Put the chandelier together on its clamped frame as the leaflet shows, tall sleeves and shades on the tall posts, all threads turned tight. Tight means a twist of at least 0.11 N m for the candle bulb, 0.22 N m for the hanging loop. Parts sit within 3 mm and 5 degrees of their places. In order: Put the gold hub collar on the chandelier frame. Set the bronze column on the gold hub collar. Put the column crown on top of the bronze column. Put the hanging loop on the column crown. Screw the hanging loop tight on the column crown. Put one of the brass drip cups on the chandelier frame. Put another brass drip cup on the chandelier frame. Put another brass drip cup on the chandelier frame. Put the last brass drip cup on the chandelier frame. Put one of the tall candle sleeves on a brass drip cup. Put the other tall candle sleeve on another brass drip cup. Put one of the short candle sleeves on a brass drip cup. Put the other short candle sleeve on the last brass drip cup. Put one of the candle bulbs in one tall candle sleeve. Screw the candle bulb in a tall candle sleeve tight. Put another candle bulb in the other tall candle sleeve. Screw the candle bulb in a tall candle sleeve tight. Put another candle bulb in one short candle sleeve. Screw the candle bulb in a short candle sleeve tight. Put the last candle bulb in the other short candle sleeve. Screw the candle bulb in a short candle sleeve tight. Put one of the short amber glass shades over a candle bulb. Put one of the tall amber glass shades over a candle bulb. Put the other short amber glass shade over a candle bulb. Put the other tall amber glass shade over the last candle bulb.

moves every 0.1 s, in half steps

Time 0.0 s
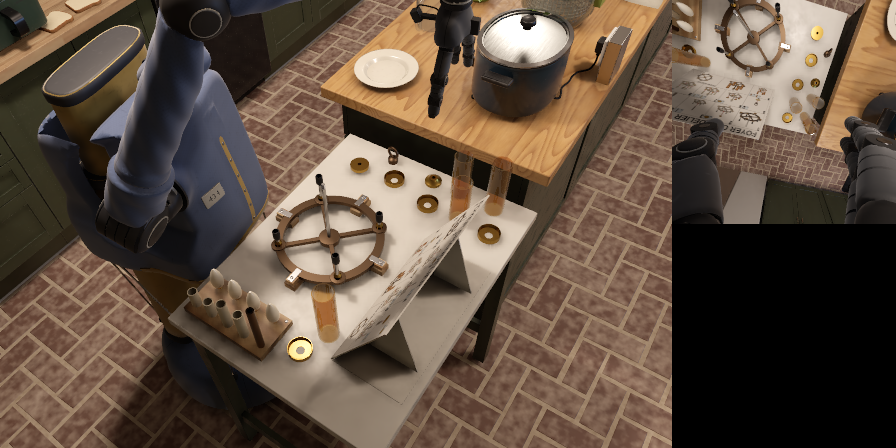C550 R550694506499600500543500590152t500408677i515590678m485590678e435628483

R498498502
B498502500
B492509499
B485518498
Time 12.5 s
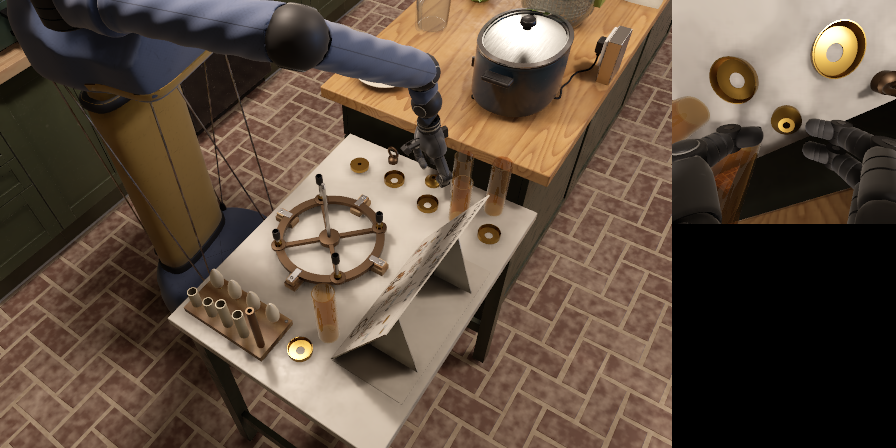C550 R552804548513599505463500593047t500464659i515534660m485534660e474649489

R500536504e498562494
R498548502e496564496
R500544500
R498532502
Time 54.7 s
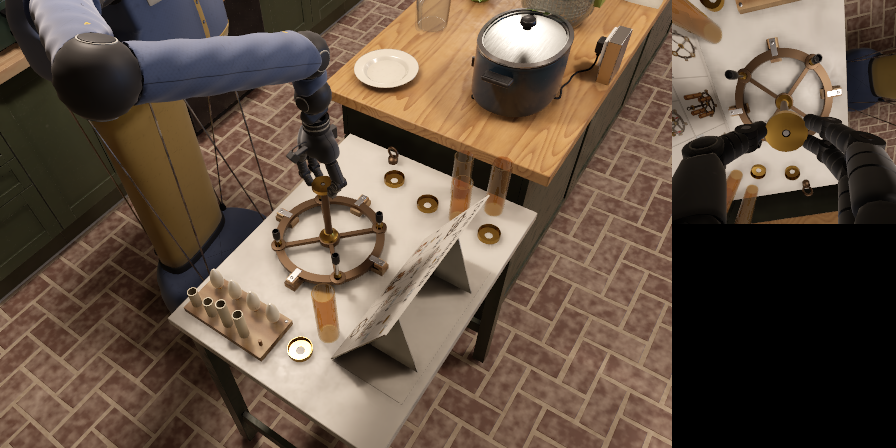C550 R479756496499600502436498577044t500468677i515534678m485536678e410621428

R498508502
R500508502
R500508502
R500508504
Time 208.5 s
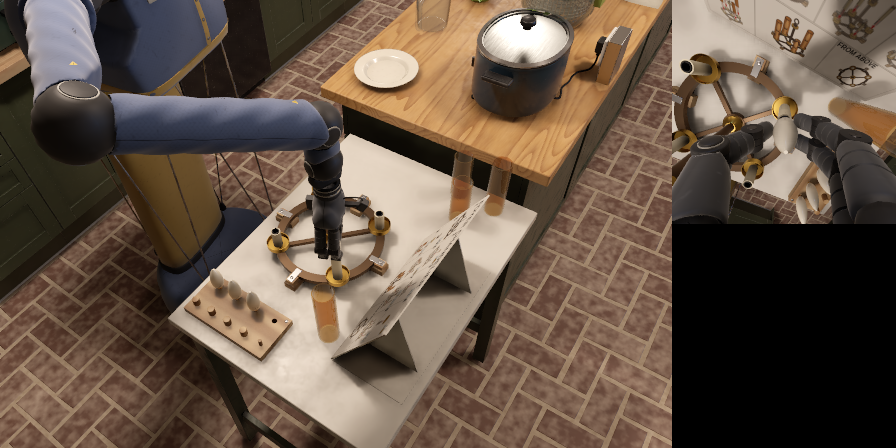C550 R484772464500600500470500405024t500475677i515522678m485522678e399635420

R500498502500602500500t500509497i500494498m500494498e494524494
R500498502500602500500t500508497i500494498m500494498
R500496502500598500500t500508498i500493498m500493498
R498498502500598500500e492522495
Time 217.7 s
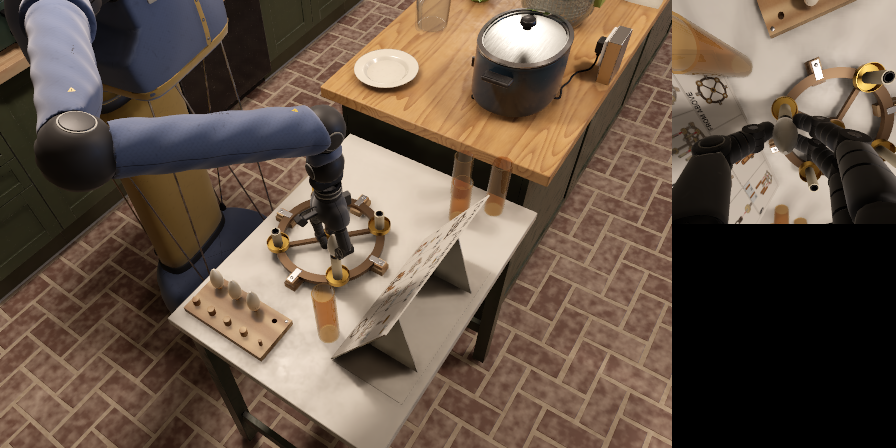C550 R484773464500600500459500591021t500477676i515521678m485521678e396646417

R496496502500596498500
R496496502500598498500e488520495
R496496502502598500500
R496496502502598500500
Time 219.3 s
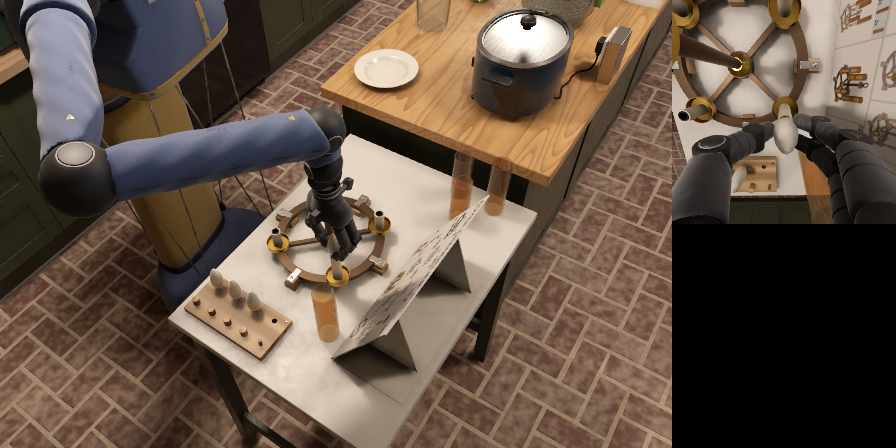C550 R483774464500600500576500435021t500477676i515521678m485521678e392659416

R498496504500502500500
hold
hold
R498496504500494500500t500505499i500496499m500495499e502488500
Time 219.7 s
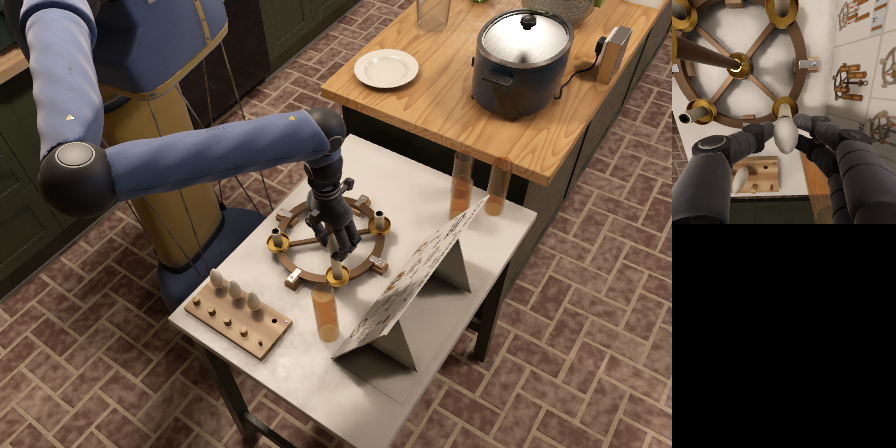C550 R483774464500600500576500434021t500477676i515521678m485521678e392659416

R498494504500484500500t500501500i500499500m500499500e504476500
R498494502498456500500t500499500i500501500m500501500e508470501
R498496502498430500500t500497500i500502500m500502500e506476502
R500496502500416500500t500496500i500503500m500503500
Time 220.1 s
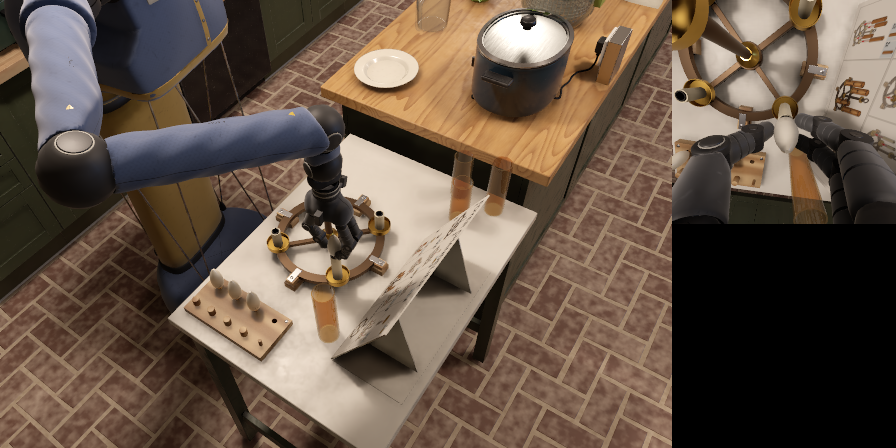C550 R483773464500600500591500459025t500475677i515523679m485523679e393653416

R498498502500408500500t500495499i500505499m500506499e502484498
R498498500500402500500m500506499
R502496500500400500500t500498500m500503500
R500498500498400500500i500501500m500501500e502486500
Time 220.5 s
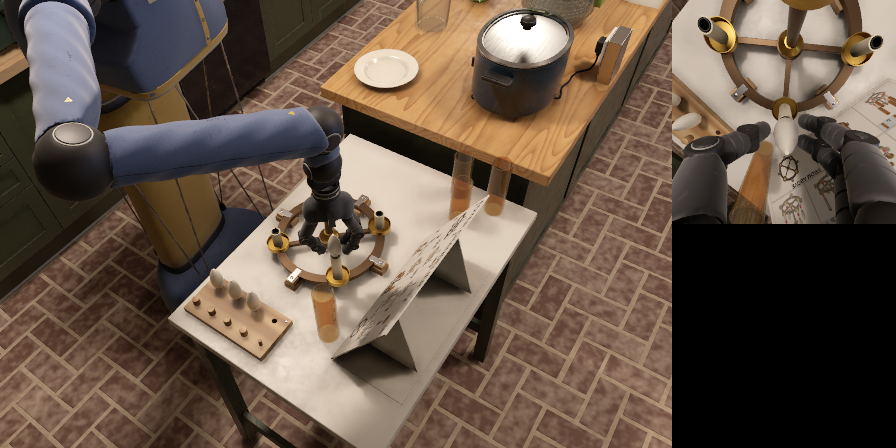C550 R483773464500600500596500527035t500471676i515528678m485528678e394650417

R500496502498400500500
R500496502498402500500
R500496502500402500500e506482504
R500498502500400502500
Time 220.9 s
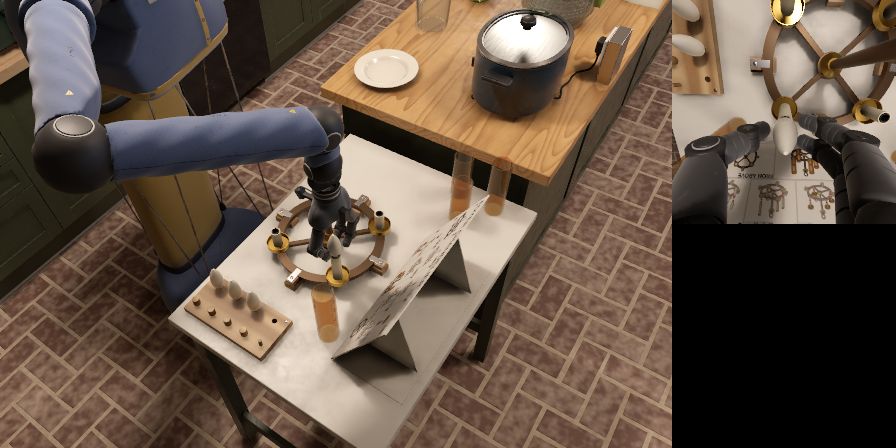C550 R483774464500600500554500584035t500470677i515528678m485528678e395646417

R502496502498400500500
R500498502498400500500
R500496502498404500500
R500496502500406500500
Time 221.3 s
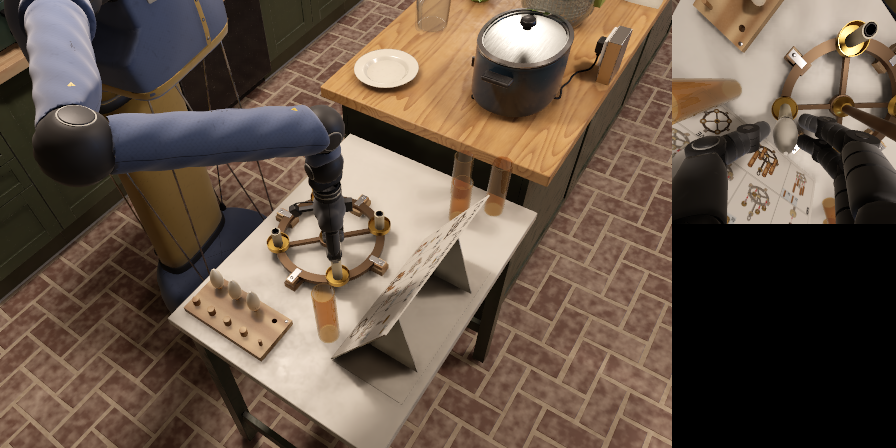C550 R484774463500600500493500600035t500470677i515528678m485528678e396643418

R500496504500406500500
R500498504500406500500
R500498506498404500500
R500498504498400500500e510482505
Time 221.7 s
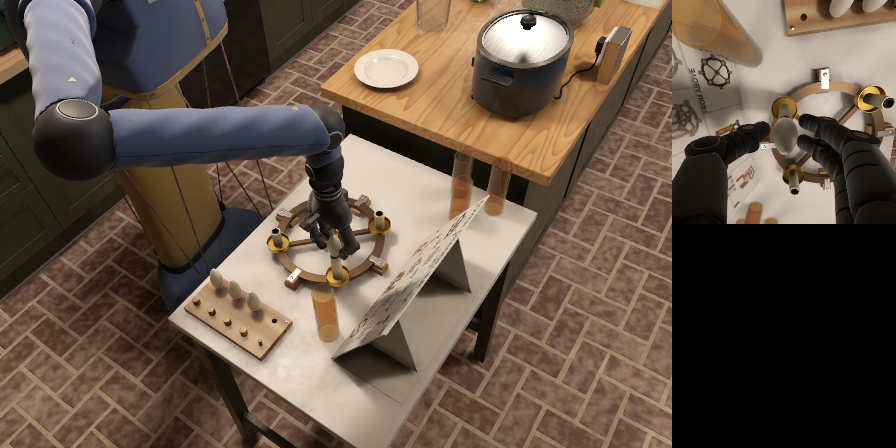C550 R484774464500600500425500566035t500470677i515528678m485528678e397641418

R500496504498400500500
R500496504500402500500
R498498504500402500500e504482504
R498496504500420500500
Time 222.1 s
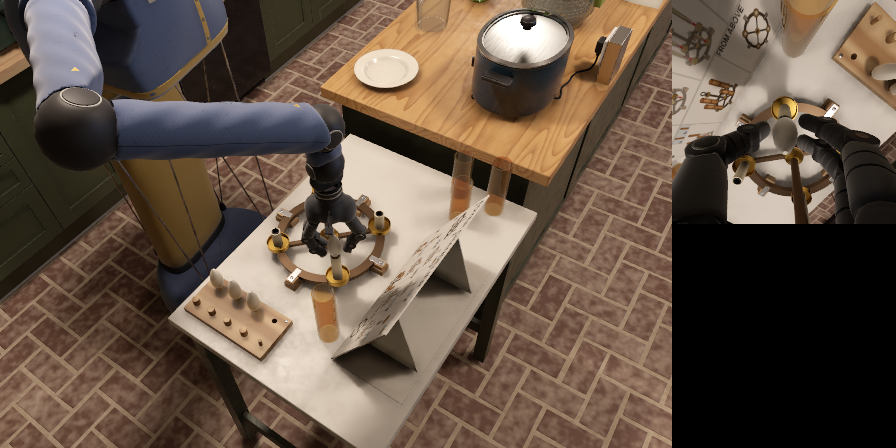C550 R484774464500600500400500499035t500470677i515528678m485528678e399636420

R500494504500456500500
hold
hold
hold
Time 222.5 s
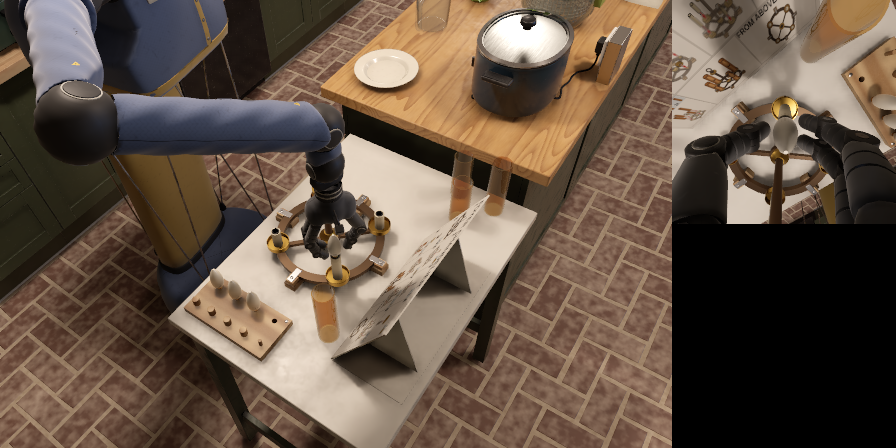C550 R484774464500600500402500480035t500470677i515528678m485528678e400635420

R498498502498506500500t500505500i500495500m500495500
R498498504498512500500
R498498504500518500500t500505500i500495500m500495500
R498496502500528500500t500505500i500495500m500495500
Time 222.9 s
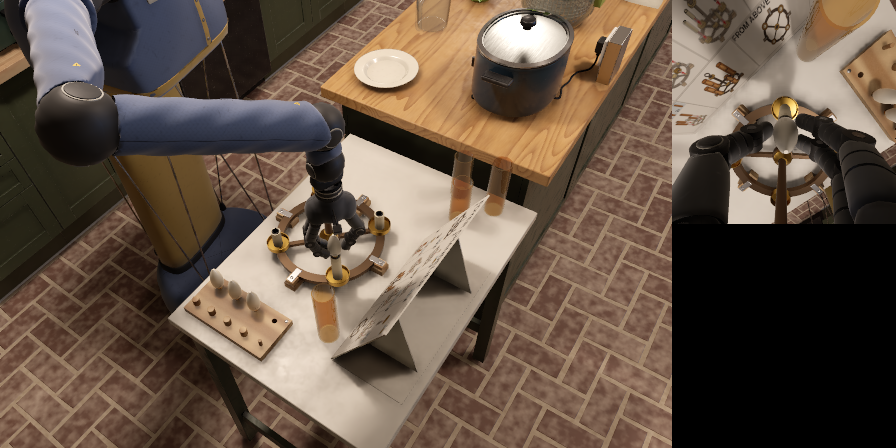C550 R484774464500600500401500488026t500475677i515524678m485524678e400635420

R498498500500554500500t500501500i500495500m500495500
R498498502500582500500i500501500m500495500e489520493
R500498502500596498500t500504498i500499499m500498499
R500498500500600498500t500509497i500496498m500496498e492522495
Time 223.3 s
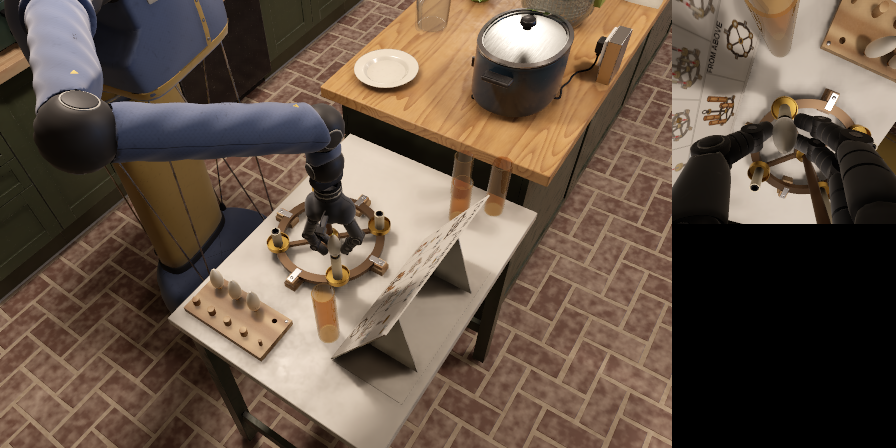C550 R484774464500600500405500531024t500475677i515522678m485521679e398639419

R498498500500600500500t500513496i500491498m500493497
R498496502500598500500t500513496i500491498m500491497
R498496502500598500500e492520495
R496496502502600500500
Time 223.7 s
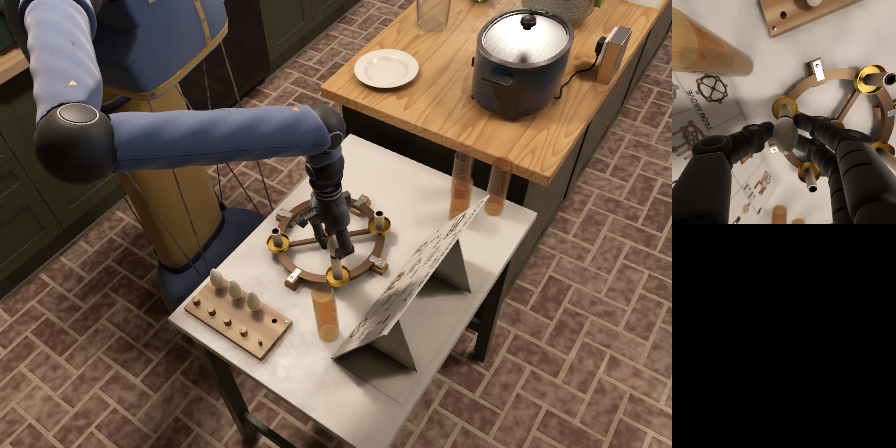C550 R484774464500600500457500590021t500477676i515521678m485521678e397643418

R496496502500600500500
R496496502500600500500e492522497
R496496504500598500500
R496496504500598498500
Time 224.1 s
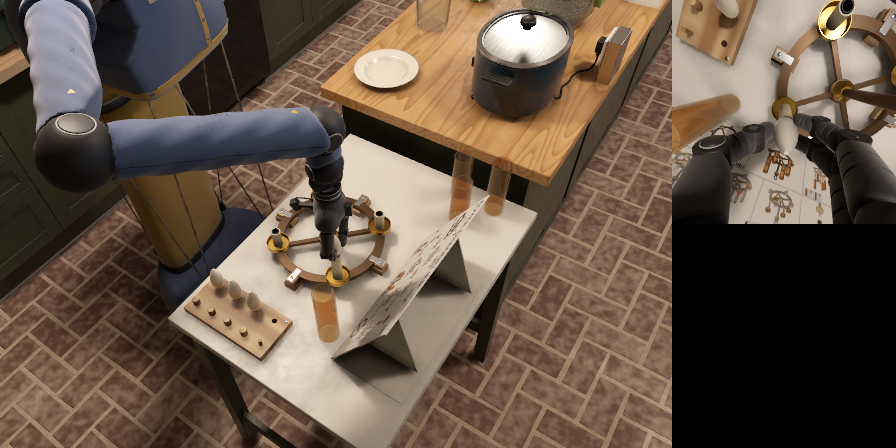C550 R484774463500600500528500596021t500477676i515521678m485521678e395647417

R496496504500600498500
R496496504500600500500e496514496
R498496504500600500500
R498496506500598500500
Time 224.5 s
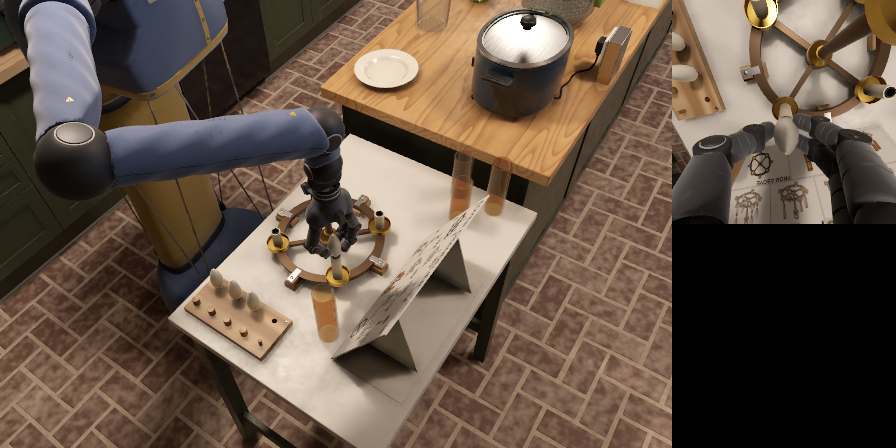C550 R483774464500600500579500561021t500478676i515520678m485522678e394651417

R498498504502600500500
R502498502500600500500i500495498m500488496e494516498
R502498498500600500500i500498498m500486495
R502496496500602500500i500501500m500484495e494514498
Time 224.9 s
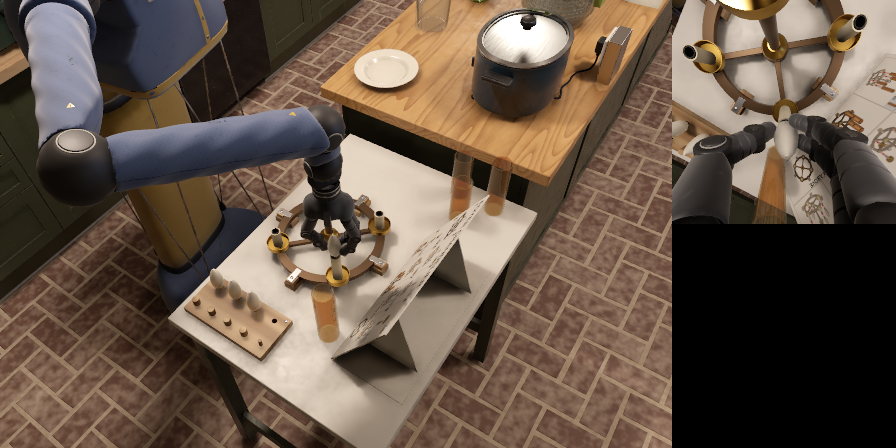C550 R483774465500600500599500485019t500479676i515516677m485524678e393655417

R500498498500602498500
R500496496498584500500e494512498
R496496494500546500500i500505501m500485495
R493496492500516500500i500502500m500486496
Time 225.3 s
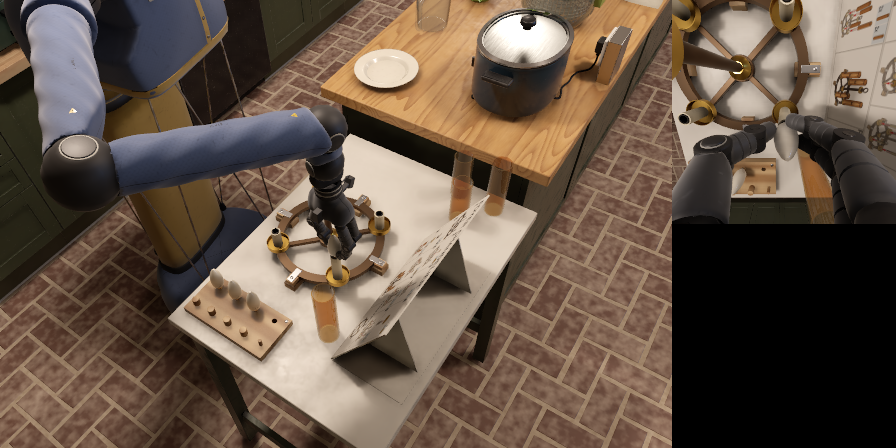C550 R484774466500600500578500437017t500479676i515511675m485526679e393657417

hold
hold
Rt500505498i500501500m500492498e498490498
R493494492t500501500i500501500m500499500e502478500
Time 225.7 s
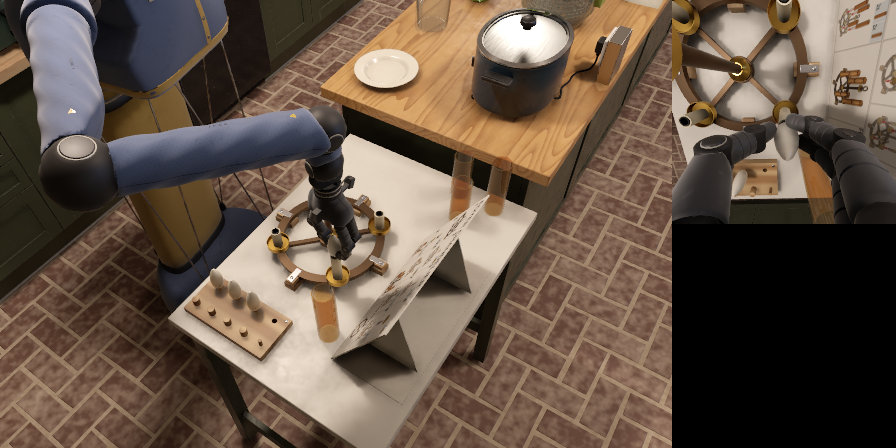C550 R484774466501600501576500436017t500479676i515511675m485526679e393656416

R493492492t500499500i500502500m500501500e502478500
R493486490t500497500i500503500m500502500e504476500
R491472493t500497500i500503500m500504500
R492452495t500495499i500510500m500505499
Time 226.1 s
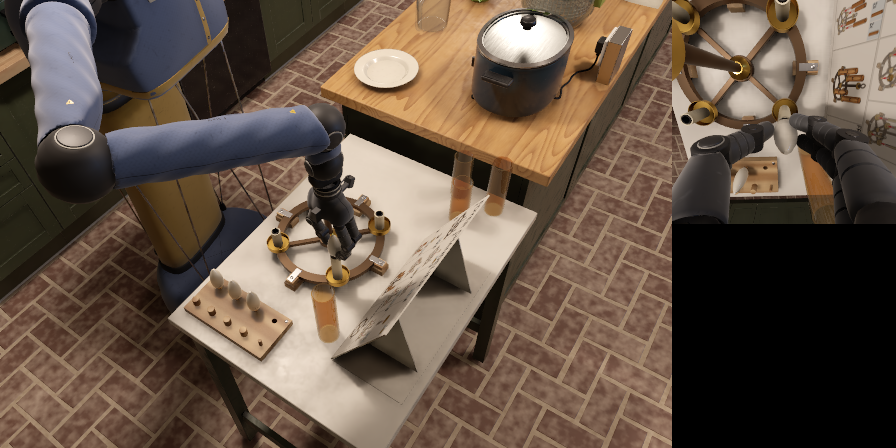C550 R484773465500600501576500435024t500476677i515516677m485528679e393652416

R494434498498498500500t500495500i500510500m500501499e500434502
R496422502498492500500i500510500m500498499e504424506
R490412501498472502500i500506501e486438499
R471412494500446502500i500502501e461454493
